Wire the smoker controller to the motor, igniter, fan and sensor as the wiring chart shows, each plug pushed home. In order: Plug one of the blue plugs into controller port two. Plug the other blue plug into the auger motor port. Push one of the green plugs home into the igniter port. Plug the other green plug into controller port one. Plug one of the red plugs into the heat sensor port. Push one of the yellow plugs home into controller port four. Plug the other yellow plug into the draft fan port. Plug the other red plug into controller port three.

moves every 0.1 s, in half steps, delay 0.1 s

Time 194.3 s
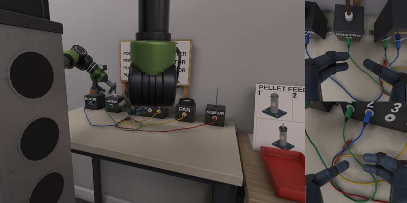C513 R478565468491584554599505510024t500479629i512520631m488520631e500514353 L441546494521585548593498462026t500522630i512479630m488479631e397514390

R499502492
hold
hold
hold
R500496506500508500500
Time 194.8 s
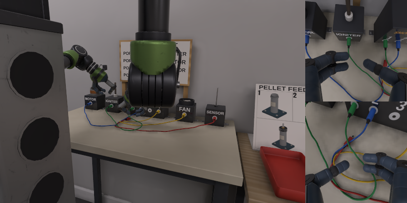C513 R478566467488584554599504515024t500479629i512520631m488520631e500514353 L441546494521585548593498462026t500522630i512479630m488479631e397514390

R502492514498518501500
R504486524497528503500
R503484529495536504500
R503482533496540506500
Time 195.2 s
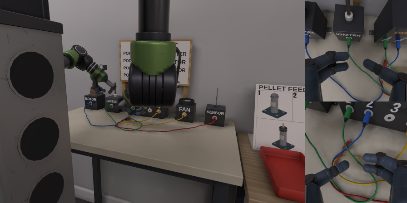C513 R478565469493584553600505504024t500479629i512520631m488520631e500514354 L441546494521585548593498462026t500522630i512479630m488479631e397514390

R502480536496542506500
R505480537496542506500
R504480535495542504500
R503482533497542503500
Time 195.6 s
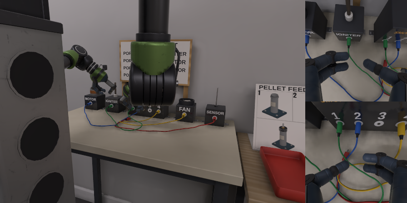C513 R479562476503586551598508480024t500479629i512520631m488520631e500514357 L441546494521585548593498462026t500522630i512479630m488479631e397514390

R503482533498538505500
R503484527498532505500
R502486521499526503500
hold
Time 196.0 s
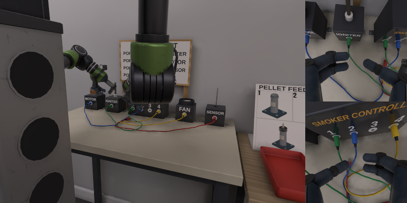C513 R480560481511587548591510460024t500479629i512520631m488520631e499514361 L441546494521585548593498462026t500522630i512479630m488479631e397514390

R500494506500508500500
hold
hold
hold
